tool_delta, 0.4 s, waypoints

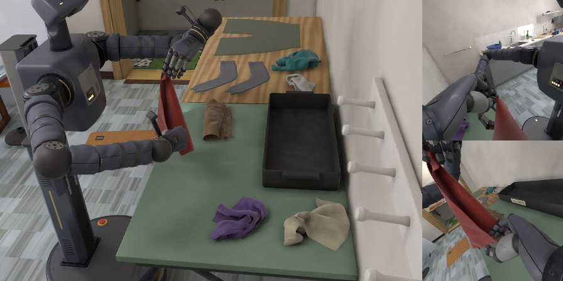R -199 820 1289, -46 47 75, 85 1 52, 23, tips 15 30 123, 21 66 125, 4 69 125, -12 67 122, -28 69 109. L -178 617 1348, -52 85 -6, 34 27 90, 0, tips 14 -50 122, 22 -55 127, 3 -48 125, -13 -47 122, -27 -49 109. Base. Camera 1019, -3 55 83, 100 6 0

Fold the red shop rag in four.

R500500508499501500490t500507498i500495499m500496499r500500500l500500500 L500500500500500499500t506469479i497527487m502510494r500500500l500500500 B500500500
